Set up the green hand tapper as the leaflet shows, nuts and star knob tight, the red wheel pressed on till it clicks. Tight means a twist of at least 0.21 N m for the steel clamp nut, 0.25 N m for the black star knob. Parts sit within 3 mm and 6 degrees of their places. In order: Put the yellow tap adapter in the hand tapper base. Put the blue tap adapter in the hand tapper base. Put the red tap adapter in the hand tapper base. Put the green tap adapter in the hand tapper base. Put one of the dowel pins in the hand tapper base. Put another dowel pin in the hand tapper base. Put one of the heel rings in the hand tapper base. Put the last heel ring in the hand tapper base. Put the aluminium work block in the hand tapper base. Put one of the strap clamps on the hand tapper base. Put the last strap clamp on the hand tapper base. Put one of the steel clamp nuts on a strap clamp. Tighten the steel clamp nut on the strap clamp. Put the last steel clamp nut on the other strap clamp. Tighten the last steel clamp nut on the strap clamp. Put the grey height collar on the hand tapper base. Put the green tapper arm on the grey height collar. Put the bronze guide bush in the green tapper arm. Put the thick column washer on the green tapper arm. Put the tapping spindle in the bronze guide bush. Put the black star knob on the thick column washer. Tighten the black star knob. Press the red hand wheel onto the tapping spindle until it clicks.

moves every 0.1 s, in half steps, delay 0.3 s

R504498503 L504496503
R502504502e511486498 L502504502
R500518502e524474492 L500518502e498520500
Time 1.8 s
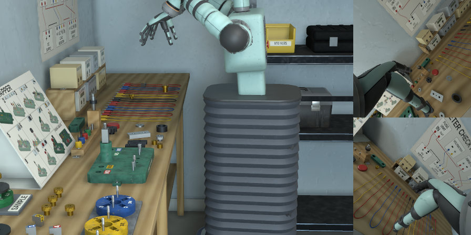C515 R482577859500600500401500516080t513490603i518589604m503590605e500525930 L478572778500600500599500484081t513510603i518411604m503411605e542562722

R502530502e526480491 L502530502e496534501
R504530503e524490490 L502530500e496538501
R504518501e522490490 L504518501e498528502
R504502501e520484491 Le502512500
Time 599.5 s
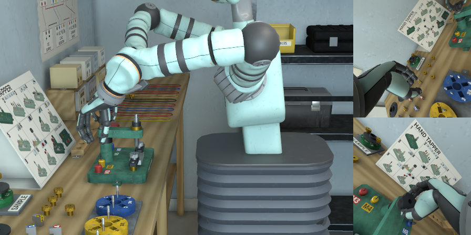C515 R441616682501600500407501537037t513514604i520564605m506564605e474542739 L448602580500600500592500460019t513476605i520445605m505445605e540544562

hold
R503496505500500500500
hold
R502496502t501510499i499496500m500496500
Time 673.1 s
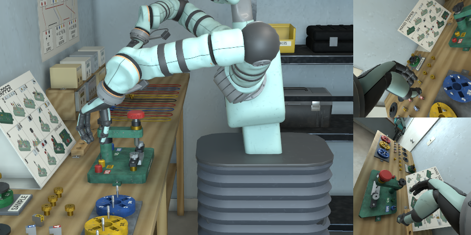C515 R459589713500600500431500427062t513502604i520576605m506577605e498544801 L448602581500600500592500460019t513476605i520445605m505445605e540544562

hold
hold
hold
hold
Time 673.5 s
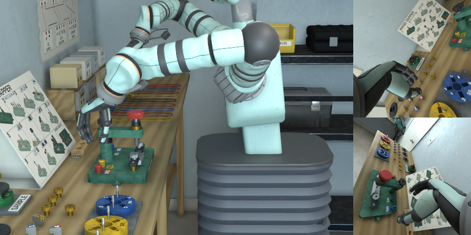C515 R459589713500600500431500427062t513502604i520576605m506577605e498544801 L448602581500600500592500460019t513476605i520445605m505445605e540544562

done
